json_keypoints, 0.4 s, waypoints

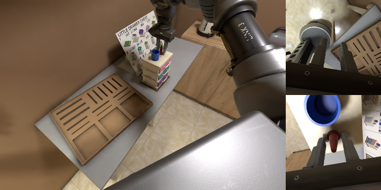R 664 -401 217, 1 -1 -100, 87 49 1, 32. L 399 384 348, 0 0 -100, 87 -50 0, 26. Base. Camera 118 -32 640, 55 -26 -79, -42 -91 0
{"right": {"points": [662.6, -399.5, 336.7, 641.1, -413.6, 216.5, 686.8, -387.9, 216.8]}, "left": {"points": [398.7, 384.2, 467.5, 418.7, 372.5, 347.6, 379.0, 395.4, 347.5]}, "base": [0.0, 0.0, 0.000]}

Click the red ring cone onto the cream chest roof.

{"right": {"points": [661.0, -397.3, 386.7, 639.5, -411.5, 266.6, 685.2, -385.7, 266.8]}, "left": {"points": [398.5, 384.7, 467.5, 418.5, 373.0, 347.5, 378.8, 395.8, 347.4]}}
